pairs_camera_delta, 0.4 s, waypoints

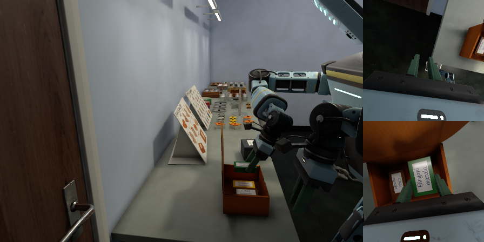R 262 175 993, -45 83 33, 17 -28 95, 54. L 267 191 586, -22 92 31, 18 -27 95, 22. Base. Camera 552, -4 -96 -27

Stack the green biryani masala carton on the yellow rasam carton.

R: position x=-1 y=+59 z=+18 rotation rx=+0.2 ry=-0.8 rz=-0.5 grip=+19 | L: position x=+0 y=+0 z=+0 rotation rx=+0.0 ry=-0.1 rz=+0.2 | base forward=-1 left=+0 turn_left=+0.0
